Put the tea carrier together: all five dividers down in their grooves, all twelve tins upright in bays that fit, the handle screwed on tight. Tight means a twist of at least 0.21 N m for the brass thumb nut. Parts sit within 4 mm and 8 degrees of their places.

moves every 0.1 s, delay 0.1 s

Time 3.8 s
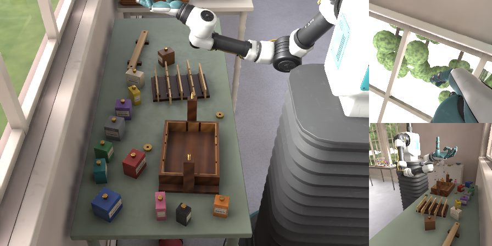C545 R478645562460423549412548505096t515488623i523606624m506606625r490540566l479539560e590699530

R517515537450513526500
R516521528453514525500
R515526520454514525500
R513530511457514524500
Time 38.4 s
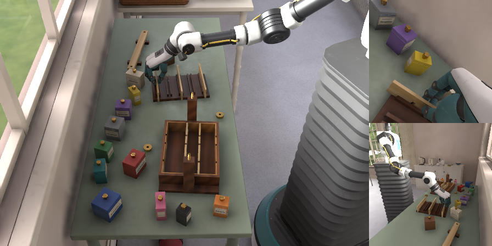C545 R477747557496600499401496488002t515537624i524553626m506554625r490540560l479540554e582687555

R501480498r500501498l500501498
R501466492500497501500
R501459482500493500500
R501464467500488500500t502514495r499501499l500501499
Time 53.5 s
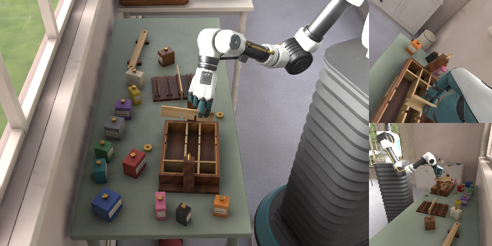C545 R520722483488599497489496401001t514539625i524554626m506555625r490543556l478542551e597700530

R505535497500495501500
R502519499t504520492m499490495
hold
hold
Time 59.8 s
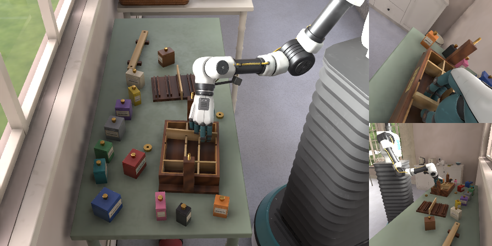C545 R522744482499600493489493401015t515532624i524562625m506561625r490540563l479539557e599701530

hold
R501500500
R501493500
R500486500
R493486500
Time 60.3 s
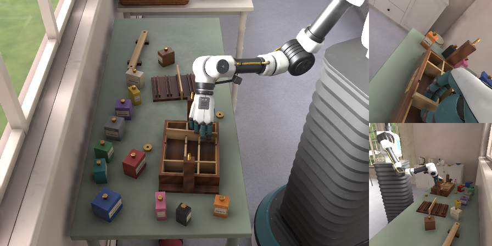C545 R523743482499600493489493401014t515532625i524561625m506561625r490540566l479539559e599701530

R487492500
R481497500
R479500500
R478501501
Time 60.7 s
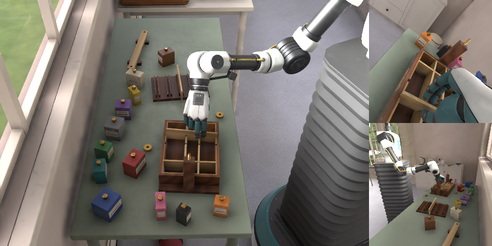C545 R517739482499600493489493401014t515532625i524561625m506561625r490540566l479539559e594699529

R478501501
R478500501
R478499500
R479500501
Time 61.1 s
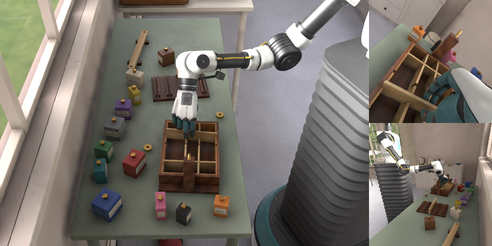C545 R508740482499600493489493401014t515532625i524561625m506561625r490540566l479539559e586694527

R481500501
R488500500
hold
hold
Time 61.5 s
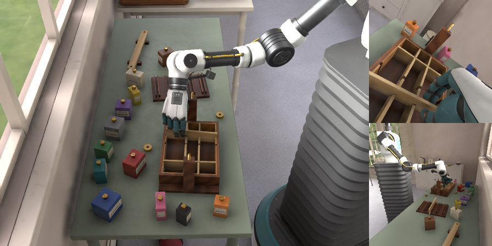C545 R501739483499600493489493401014t515532625i524561625m506561625r490540566l479539559e579688525

R502500500t500506500i500495500m500496500
hold
R501501500t500506500i500495500m500495500
Rt500506500i500494500m500495500
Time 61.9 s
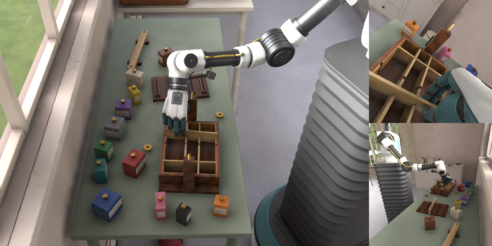C545 R501739483499600493489493401006t515537625i524557626m506558625r490540566l479539559e579688525

Rt500501500m501500500
Rt500504499i500498500m500499500
Rt501511496i499496498m500496498r500500499l500500499
Rt502518493i498493496m499492496r500500497l500500497
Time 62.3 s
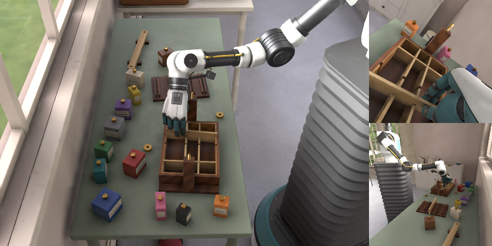C545 R501739483499600493489493401004t515538625i524555626m507557626r490540566l479539559e579688525

Rt502521491i497491495m499491495l501500497
Rt502520492i497491496r500500497
Rr500500497l501501498
Rt503519493m499491496l500500498
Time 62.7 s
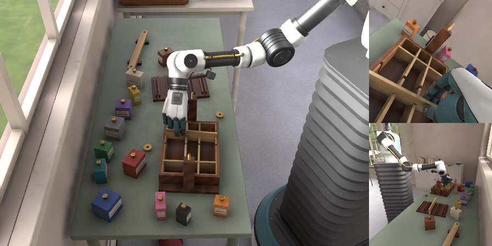C545 R501740483499600493489493401001t514540624i523555625m506556625r490540562l479539556e579688525

Rr500500497l500500498
Rr500500497l500500498
R500502499
R500507499r500501498l500501498
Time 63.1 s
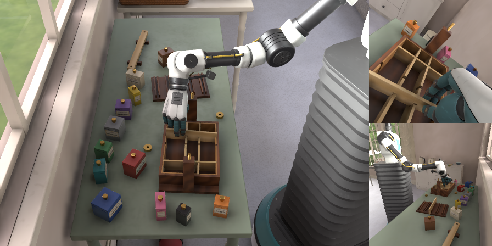C545 R501740483499600493489493401001t514540624i523555625m506556625r490540559l479540553e579688525

R500511499
R500515499
R499513499r499501499l500501499
R500513499
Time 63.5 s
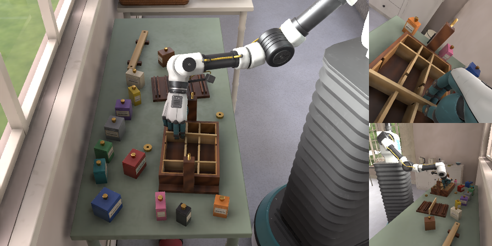C545 R501744483499600493489493401001t514540624i523555625m506556625r490541557l479541552e578688524

R500510499
Rr500501499
hold
hold
Rt501510497i499495499m500495498
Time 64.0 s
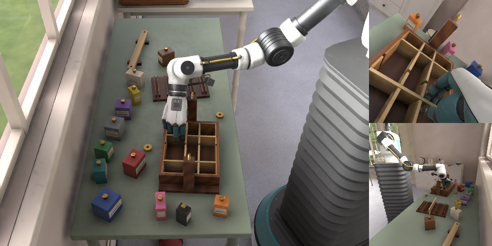C545 R501746483499600493489493401002t515539625i523555626m506556625r490542556l478542551e577687523

Rt500499500i500499500m500499500
Rt500498500i500502500m500502500
Rt500496500i500504500m500504500
Rt500492500i500509500m500509500r500499502l500499501
Rt501492499i500507500m500506500r500497503l501497503
Rt501495500m500503500r500498506l501498505
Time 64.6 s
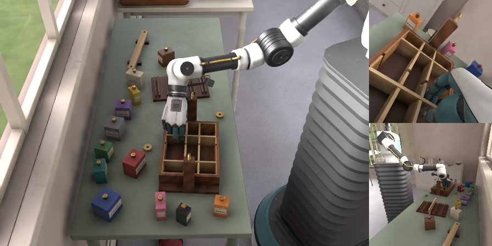C545 R501747482499600493489493401014t514533625i523561625m506562625r490542557l478541552e577687523

Rt500499500r500499504l500499503
Ri501500500r500500503l500500502
Rt500501500r500500502l500500502
Rr500500502
Rr500500502
R501495500r500500502l500500502
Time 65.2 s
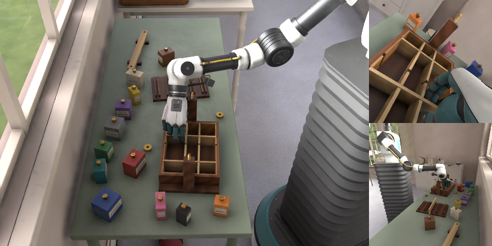C545 R501747483499600493489493401019t515530625i524563625m506564625r490540563l478539557e578687523

R501486500r500500502
R497477506500503500500
R492472518500509500500l501500501
R488476529500515500500
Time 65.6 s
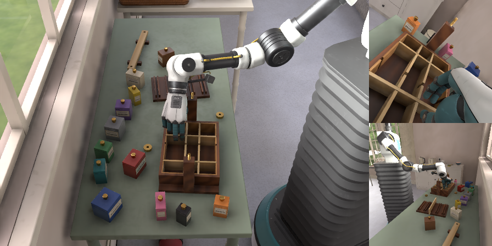C545 R500742483499600493488493401019t515530625i524563625m506564625r490540566l478539559e578688524

R487487534500518500500
R487496536500519499500
R488500537501520500500
R490500537501520500500
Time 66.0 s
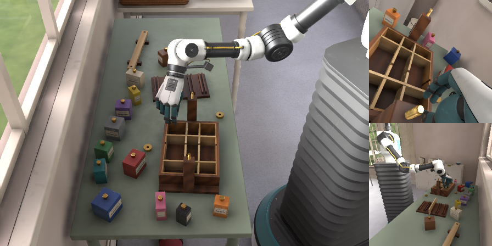C545 R495735496498600494466493406019t515530625i524563625m506564625r490540566l479539559e580689534

R493501536501520500500
R494500537500520500500
R496500537500520500500
R498500538500520500500
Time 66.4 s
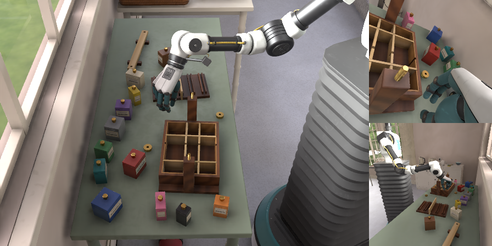C545 R491735510497600495442494419019t515530625i524563625m506564625r490540566l479539559e584691544

R500500537501520500500
R501501537501519500500
R503501536501519500500
R505500537500520500500
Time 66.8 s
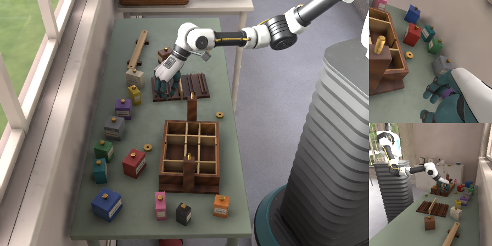C545 R490735524496600496425495435019t515530625i524563625m506564625r490540566l479539559e589692554

R507500537500520500500
R509500537501520500500
R511501536501520500500
R513501538500520500500
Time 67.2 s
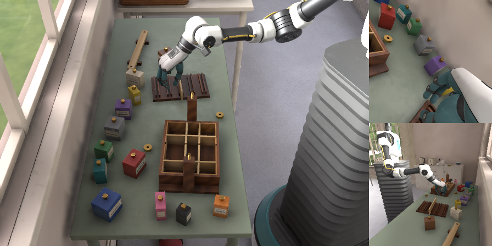C545 R492735538496600497410495457019t515530625i524563625m506564625r490540566l479539559e595692565

R516501540500519500500
R516505537500516500500
R513511527501510500500
R508513515
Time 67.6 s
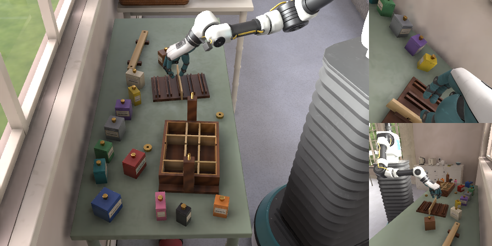C545 R498736556495600499401495484019t515530625i524563625m506564625r490540566l479539559e603688577

hold
R501504501500501500500
hold
hold
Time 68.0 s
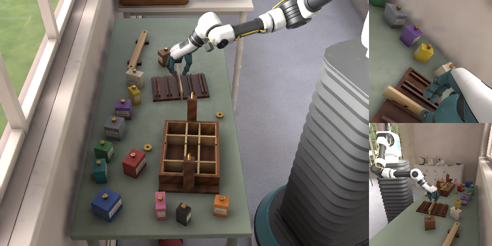C545 R500739560495600500401495488019t515530625i524563625m506564625r490540566l479539559e605688579

R500510499
R500518498500500499500t500506500i500495500m500495500
R501522498
R500516499t500506500i500495500m500495500
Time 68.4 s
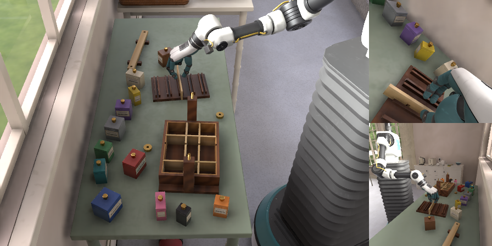C545 R500741560495600500401495489018t515530625i524563625m506563625r490540566l479539559e605689577

R501510499t500506500i500494500m500495500
Rt500505500i500495500m500495500
Rt500506500i500494500m500495500
Rt500505498i499497499m500498499
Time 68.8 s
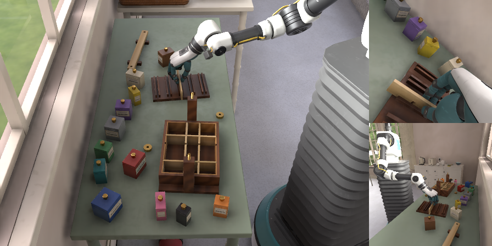C545 R500747560496600499401496489004t515538625i524556626m506556626r490540566l479539559e605691574

Rt501511496i498495498m500496498r500500499l500500499
Rt502516494i498493497m500494496r500500497l500500497
Rt502517494m500493496
Rt502516494i498492497r500500497l501500497
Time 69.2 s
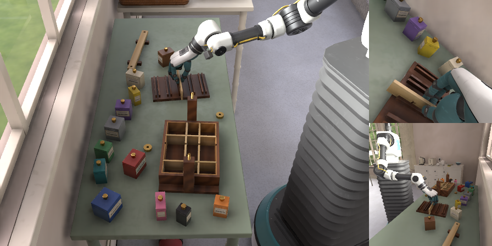C545 R500747560496600499401496489002t515539625i524555626m506555626r490540565l479539558e605691574

R500499499r500500497l501501498
R500491499l501501498
R499481498500499500500r500500497l500500498
R495468493500496500500
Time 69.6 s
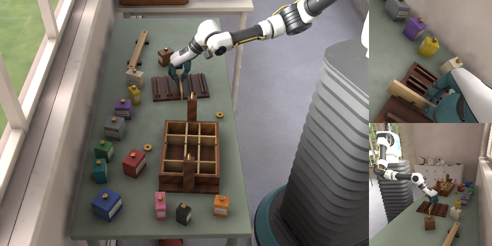C545 R500746559496600499401496489001t515539625i524555626m507555625r490540561l479540555e605691575

R489461484500492500500r500501497l500500498
R480465472500486500500
R475476462500482500500
R474488455500480500500r499501498l500501499
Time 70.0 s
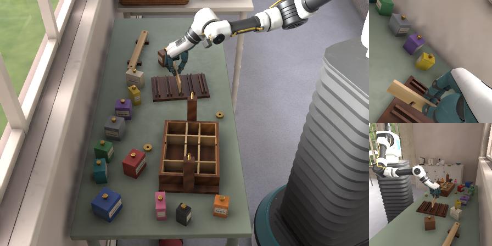C545 R496732554496600499402496479001t515539625i524555626m507555625r490540558l479540553e600687576

R476494453500480500500
R481498454500480500500
R485499455500480500500r500502499l500501499
R489500456500480501500
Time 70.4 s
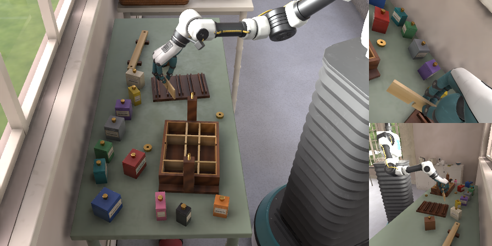C545 R486729537497600498412496453001t515539625i524555626m507555625r490541556l478541552e588689560

R493499457500480501500
R497500457500480500500
R501499457500480500500
R505500457500480500500
